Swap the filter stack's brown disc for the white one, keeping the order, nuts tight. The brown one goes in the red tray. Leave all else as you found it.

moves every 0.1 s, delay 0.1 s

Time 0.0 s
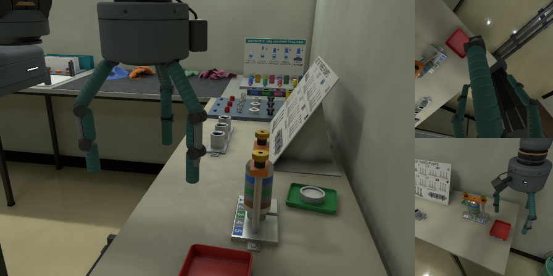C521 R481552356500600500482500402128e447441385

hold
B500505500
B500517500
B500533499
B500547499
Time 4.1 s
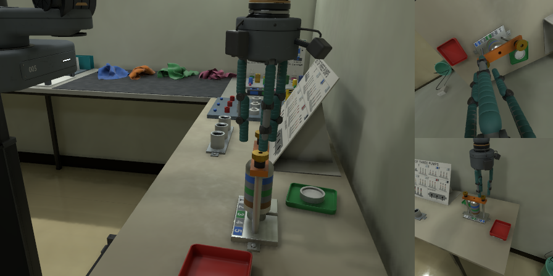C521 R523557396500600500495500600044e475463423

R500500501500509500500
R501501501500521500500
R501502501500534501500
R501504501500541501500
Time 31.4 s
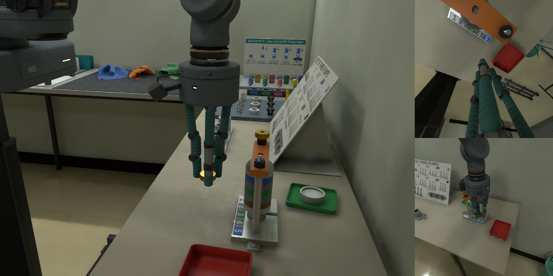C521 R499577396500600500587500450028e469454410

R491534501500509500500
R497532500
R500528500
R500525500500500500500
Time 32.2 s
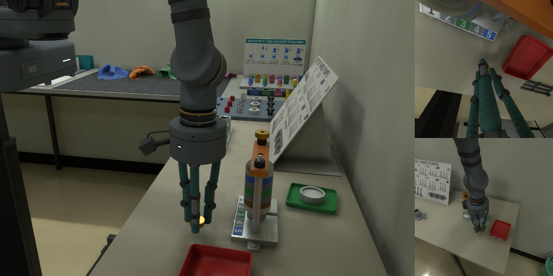C521 R496601396499600500580501440028e478472404

R500511501
R500509500
R500506500
R500503500
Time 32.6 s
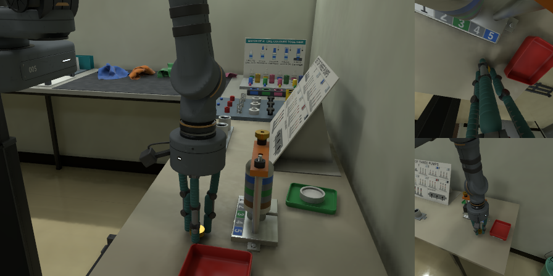C521 R496606396500600500580501440028e480476403

hold
hold
R499501500500500500512
hold
hold
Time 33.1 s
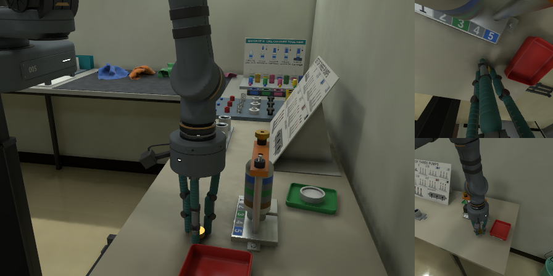C521 R496606396500600500580500440028e480477403

hold
hold
hold
R501498500
R501494500
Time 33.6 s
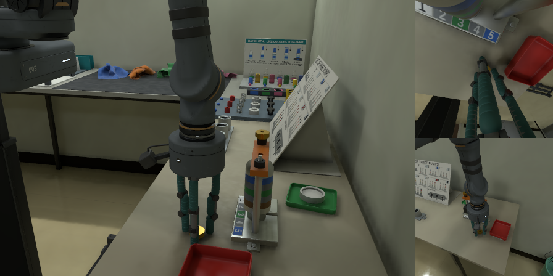C521 R495606396500600500580500440040e480477403

R500486500
R500478500
R500470500
R500465500
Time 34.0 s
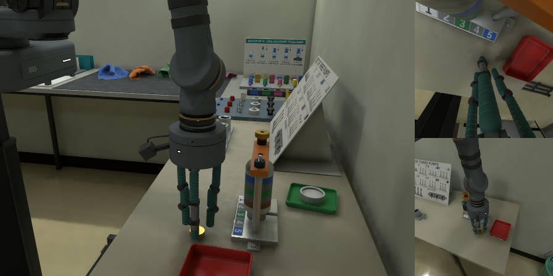C521 R496602396500600500580500440040e479472404

R501462500
R502461500
R505461500500498500500
R511462500500495500500
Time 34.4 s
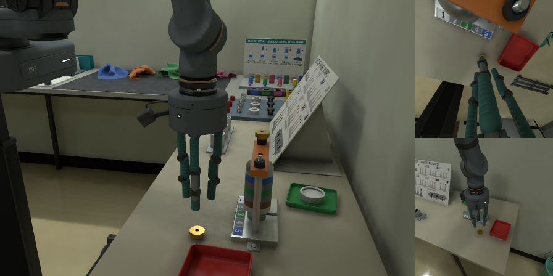C521 R496587396500600500580500440040e472459407

R521462500500490501500
R530462500500486501500
R537465500500483500500
R541471500501480500500
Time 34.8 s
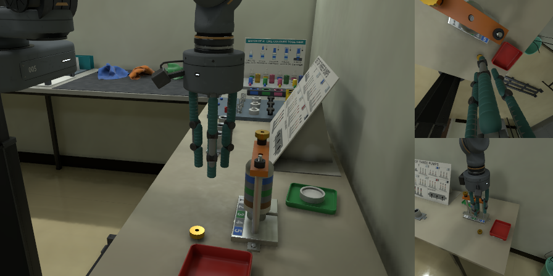C521 R504568396500600500587500451040e468452412

R540480500501481500500
R534491500500484500500
R525503500500489500500
R515514501500493499500
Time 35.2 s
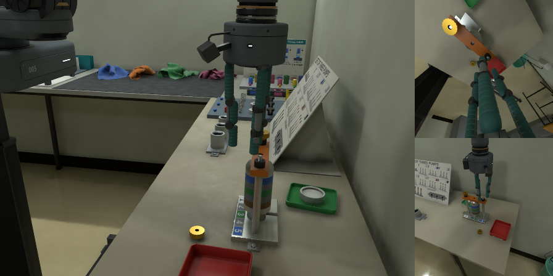C521 R519559396499600500597501476040e472456413

R507518500500496499500
R503518500
R501514500
R500509500
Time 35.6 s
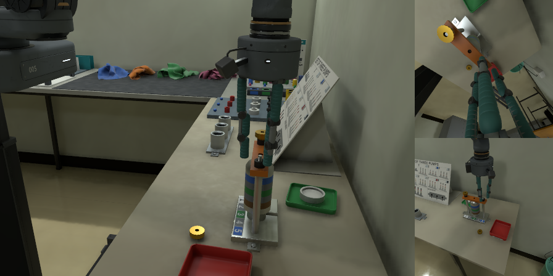C521 R524565396499600500598501483040e477462413

R499505499500500500474
R500502499
hold
hold
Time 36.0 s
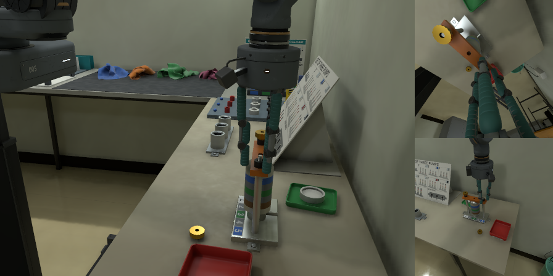C521 R524568396499600500598501482034e477464412

hold
hold
hold
R500500500500500500493
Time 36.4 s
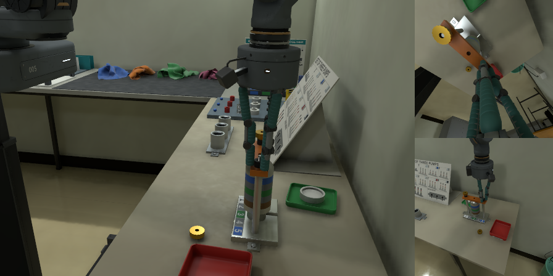C521 R524568396500600500598501482019e477464412

hold
hold
hold
hold
R500494500
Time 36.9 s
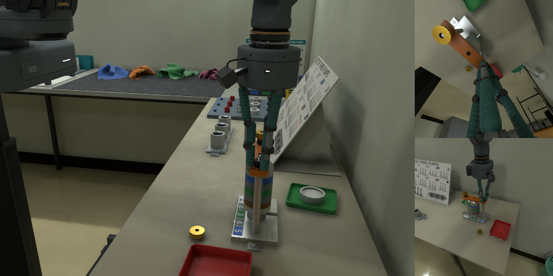C521 R524568396500600500598500482019e477464412

R500487500
R499480500500501500500
R497477502500505500500
R491483507500516500500
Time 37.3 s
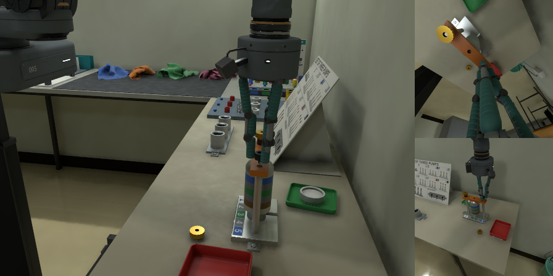C521 R524563396500600500598500482019e476461413

R484495513500528500500
R478510517500539501500
R474522520500545501500
R473533521500548501500
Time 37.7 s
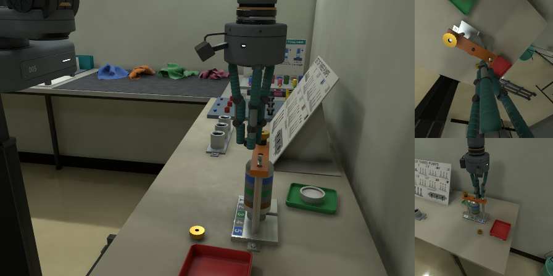C521 R517561401500600500585500447019e472454416

R472539521500549500500
R471543521499550500500
R471543521499550501500
R472541522500550501500
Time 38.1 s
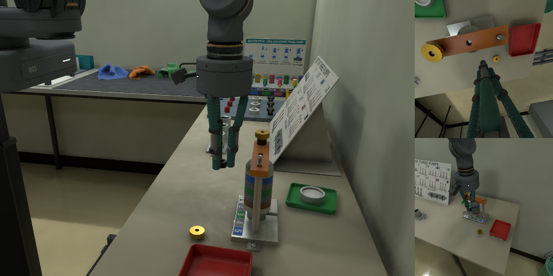C521 R505577410500600500528500404019e474455421

R473538521500549500500
R472535521499549500500
R472531521499549500500
R475526520500546500500
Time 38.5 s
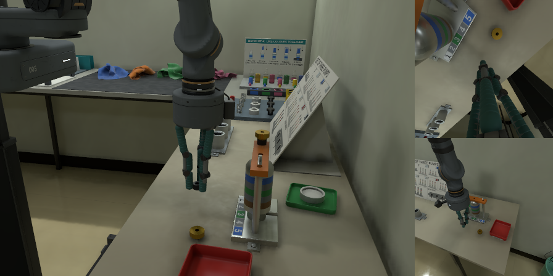C521 R494594419499600500457500410019e480464424

R478522516500540500500
R485518511500526500500
R492514506500513500500
R498509502500505500500
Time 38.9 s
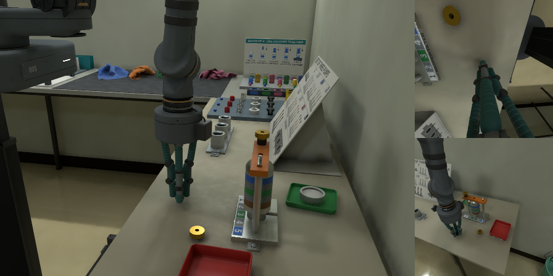C521 R484604426500600500415500447019e483472426

R500506500
hold
hold
hold
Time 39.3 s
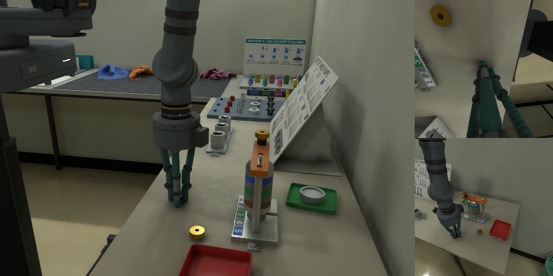C521 R484607427500600500413500450019e484475426

hold
R500501500
R500502500
R500503500
R500500500
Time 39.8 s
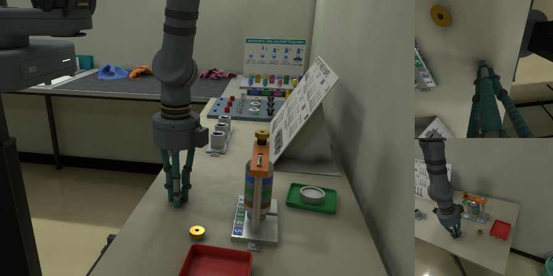C521 R484607427500600500413500450019e484475426

hold
hold
hold
hold
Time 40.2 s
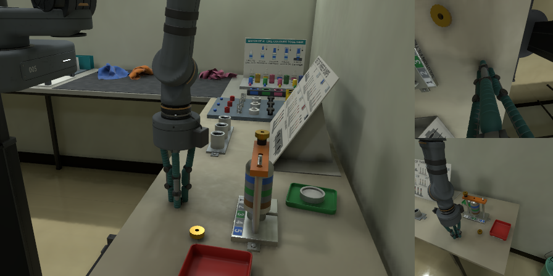C521 R484607427500600500413500450019e484475426

hold
R501500499500500500511
hold
R500500500
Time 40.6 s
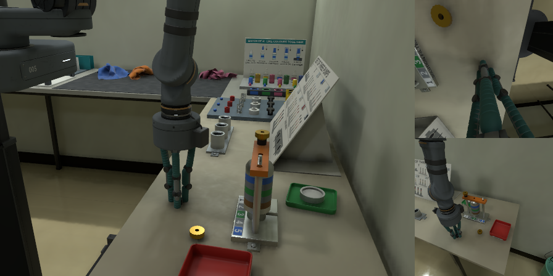C521 R484607426500600500413500450022e484475426

hold
R500499500
R500495500
R500490500
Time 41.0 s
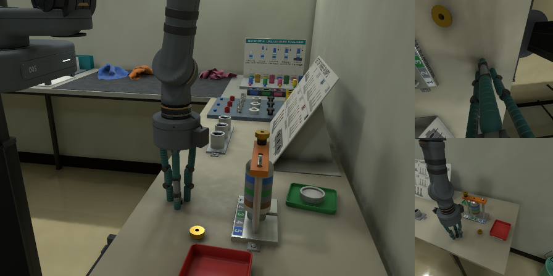C521 R484607426500600500413500450030e484475426

R502482502500502500500
R505475505500505500514
R511468511500511500500
R518465517500518501500
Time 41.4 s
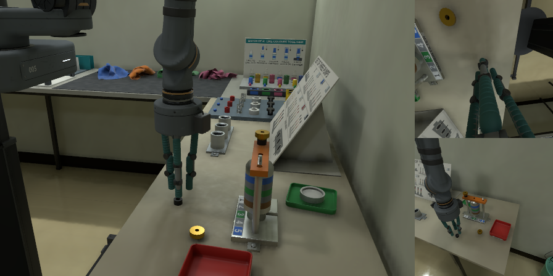C521 R485600427500600500412500453031e481468428

R525463523500525501500
R530463525500531500500
R533463523500534500500
R535463518500536500500
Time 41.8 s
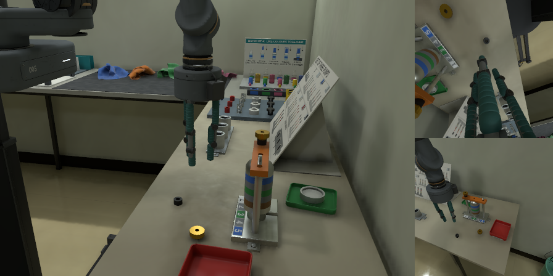C521 R496582437500600500400500493044e476455441

R535463510500536500500
R535464502500536500500
R534465492500537500500
R533469484500537500500
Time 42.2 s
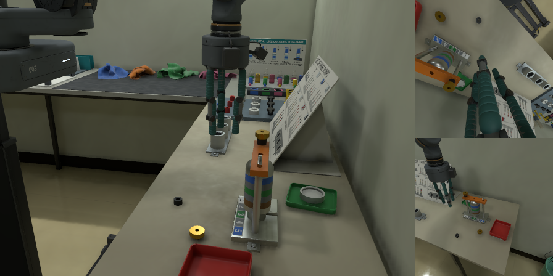C521 R510566441500600500410500544044e472450448

R533476475500536500500
R531485471500534500500
R526495472500529500500
R520502476500523499500
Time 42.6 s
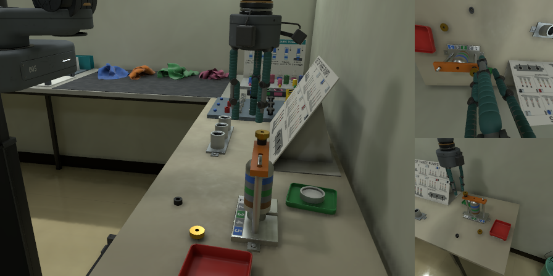C521 R523556430499600500444500583044e474453444

R513507483500515499500
R508507490500509499500
R504505496
hold
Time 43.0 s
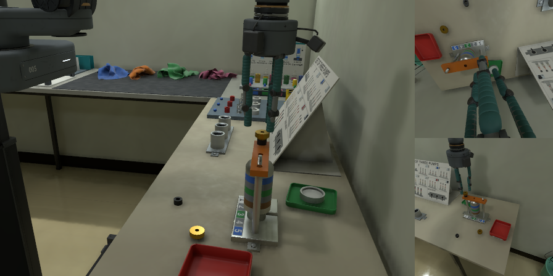C521 R528559424499600501461499592044e479459438

hold
hold
R500500500499507500500
R500500500499515500500
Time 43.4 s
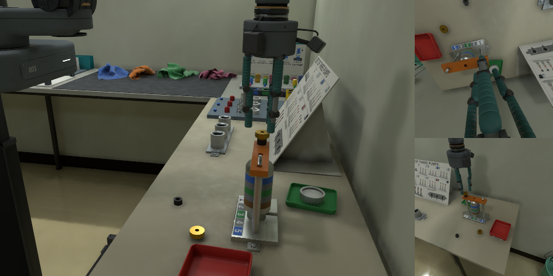C521 R529559424500600500463500593044e479459438

R500500500500526500500
R500500500500536500500
R500501499500536500500
R499503500500531500500
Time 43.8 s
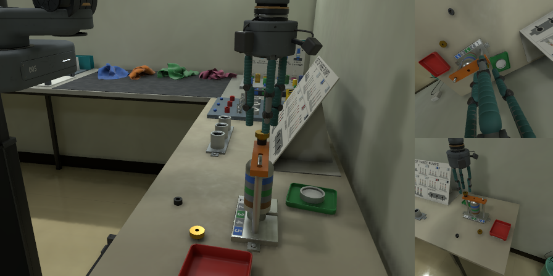C521 R529559424500600500505500600044e479460439

R499508500500520500500
R500512500500508500500
R500512500500502500500
R500508500500500500476
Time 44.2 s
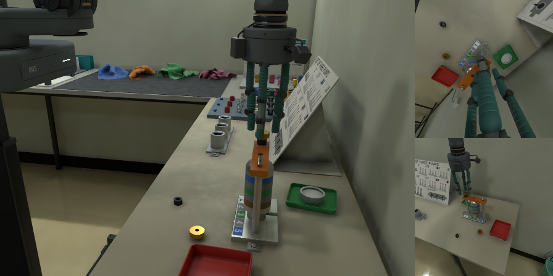C521 R528563424500600500529500596044e479462440

R500504500
hold
hold
hold
